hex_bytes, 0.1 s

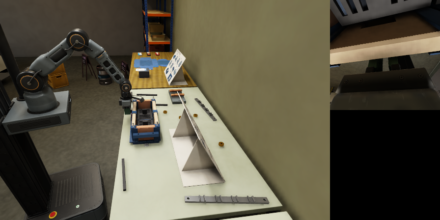R -238 612 1002, -1 100 -1, 12 0 -99, 16. Base. Camera 682, 1 51 86, 100 -2 0

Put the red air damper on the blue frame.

800800800800800800B4A800800800
